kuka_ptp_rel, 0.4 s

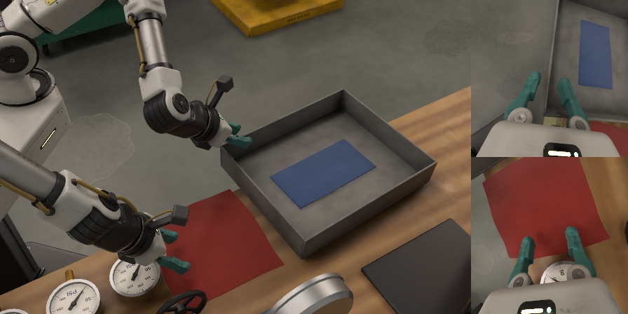R joints 17 26 24 122 -125 -11 -88, 494 -85 38, 44 34 -83, 61 -79 1, 50. L joints 42 58 70 113 68 -81 120, 533 188 68, 52 53 -67, 71 -70 0, 28. Torso joints 634. Camera 710 -485 757, -18 65 -73, 96 26 0

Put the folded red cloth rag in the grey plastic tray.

R: PTP_REL {A1 4.23, A2 2.89, A3 2.85, A4 -0.74, A5 -0.46, A6 -1.95, A7 -7.41}
L: PTP_REL {A1 -8.52, A2 2.69, A3 4.37, A4 -11.71, A5 8.47, A6 -0.53, A7 -4.49}
L: GRIP(37.9)
